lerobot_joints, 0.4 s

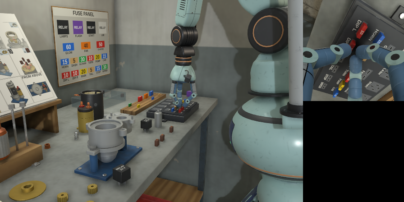R joints 21 22 139 13 11 -33, 280 -115 55, 1 -1 -100, 100 0 1, 7, tips 0 -12 144, 8 8 145, -8 8 144. Torso joints 282. Base. Camera -36 836 329, 41 -88 -26, -91 -42 0
{"j1.pos": 20.6, "j2.pos": 21.8, "j3.pos": 139.4, "j4.pos": 12.5, "j5.pos": 11.4, "j6.pos": -32.8, "grip.pos": 5, "thumb_x.pos": 0.0, "thumb_y.pos": -12.0, "thumb_z.pos": 144.0, "index_x.pos": 7.6, "index_y.pos": 8.1, "index_z.pos": 144.8, "middle_x.pos": -7.6, "middle_y.pos": 8.2, "middle_z.pos": 144.4, "t1.pos": 281.6, "forward.pos": 0.0, "left.pos": 0.0, "turn_left.pos": 0.0}

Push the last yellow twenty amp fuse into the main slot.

{"j1.pos": 17.0, "j2.pos": 22.0, "j3.pos": 127.6, "j4.pos": 5.0, "j5.pos": 22.8, "j6.pos": -21.5, "grip.pos": 12, "thumb_x.pos": 0.0, "thumb_y.pos": -16.8, "thumb_z.pos": 146.1, "index_x.pos": 14.6, "index_y.pos": 9.6, "index_z.pos": 146.7, "middle_x.pos": -14.5, "middle_y.pos": 8.8, "middle_z.pos": 146.3, "t1.pos": 281.7, "forward.pos": 0.0, "left.pos": 0.0, "turn_left.pos": 0.0}
